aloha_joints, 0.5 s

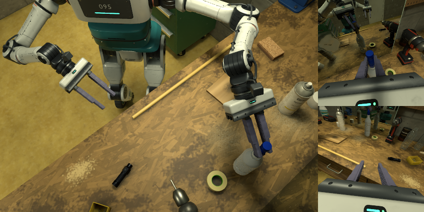R joints 58 35 -52 120 -113 60 9, 472 36 140, 38 76 -53, 90 -44 1, 54. L joints 94 67 -72 82 52 -70 -137, 646 560 246, 72 39 -57, 47 -88 0, 21. Torso joints 343. Camera 856 328 934, -42 -10 -90, -11 99 -6
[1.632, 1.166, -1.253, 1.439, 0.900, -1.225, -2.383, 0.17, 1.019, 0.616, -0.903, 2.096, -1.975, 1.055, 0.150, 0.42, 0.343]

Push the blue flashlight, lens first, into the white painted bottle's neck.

[1.646, 1.164, -1.245, 1.450, 0.898, -1.254, -2.391, 0.00, 1.022, 0.616, -0.901, 2.098, -1.973, 1.057, 0.152, 0.42, 0.342]
